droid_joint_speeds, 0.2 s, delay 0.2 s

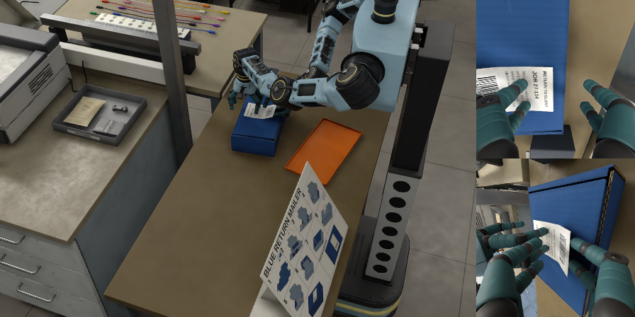R joints 48 37 -104 119 -5 -80 -81, 398 -77 113, 70 5 -71, -71 -5 -70, 38, tips 19 -26 131, 19 28 129, -19 27 131, -19 -26 131. L joints 51 -16 -59 40 35 -82 -128, 500 -70 96, 3 0 -100, 100 7 3, 76, tips 19 46 131, 19 -46 131, -19 -46 131, -19 46 131. Torso joints 837. Base. Camera -50 1432 1491, 25 -64 -72, -94 -33 -4

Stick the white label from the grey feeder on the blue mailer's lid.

[-0.04, 0.02, -0.04, 0.06, -0.07, -0.05, 0.03, 0.60, 0.000, 0.000, 0.000, 0.000, -0.006, 0.006, 0.000, 0.000, 0.000, 0.000, 0.000, 0.000, 0.00, 0.01, 0.00, 0.02, 0.00, -0.01, 0.00, 0.35, 0.000, 0.000, 0.000, 0.000, 0.000, 0.000, 0.000, 0.000, 0.000, 0.000, 0.000, 0.000, 0.000, 0.000, 0.000, 0.00]
